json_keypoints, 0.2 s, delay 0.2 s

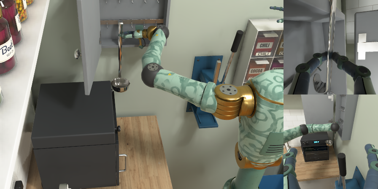R 341 -99 1571, 13 99 -7, 99 -13 8, 83, tips 0 -50 96, 0 49 97. L 484 479 1421, 31 93 -19, -93 34 15, 0, tips 0 6 95, 0 -4 97. Camera -764 568 2128, 76 -12 -64, -12 -99 4
{"right": {"points": [324.7, -217.8, 1579.4, 289.8, -92.6, 1566.9, 391.8, -105.8, 1574.8], "thumb": [0.0, -49.5, 96.4], "index": [0.0, 49.0, 96.9]}, "left": {"points": [446.7, 367.8, 1443.6, 475.1, 482.8, 1422.2, 493.6, 475.9, 1419.2], "thumb": [0.0, 5.5, 95.1], "index": [0.0, -4.2, 96.8]}}

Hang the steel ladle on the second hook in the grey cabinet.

{"right": {"points": [325.1, -218.0, 1579.2, 290.3, -92.8, 1566.7, 392.3, -106.1, 1574.7]}, "left": {"points": [449.2, 367.5, 1443.2, 477.6, 482.6, 1421.8, 496.2, 475.7, 1418.8], "thumb": [0.0, -6.4, 88.5], "index": [0.0, 13.7, 85.8]}}
